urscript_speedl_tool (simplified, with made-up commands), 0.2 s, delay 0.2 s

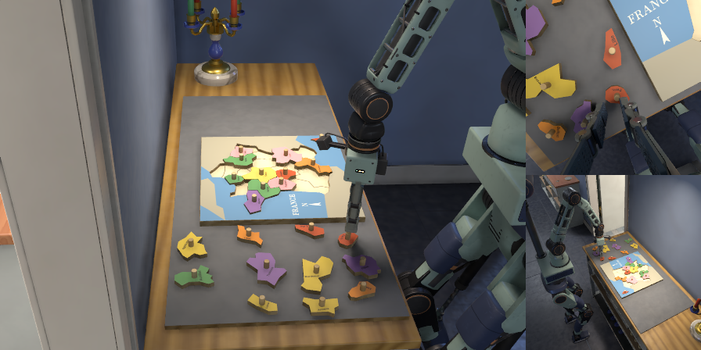R 214 763 990, -1 100 0, 19 0 98, 24. Base. Camera 1650, 2 55 83, 100 -3 0

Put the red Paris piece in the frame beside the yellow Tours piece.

speedl(in_tool([0.000, 0.012, 0.015, 0.00, -0.01, -1.51]), a=5)
rq_move(210)
set_base([0.000, 0.000, 0.00])
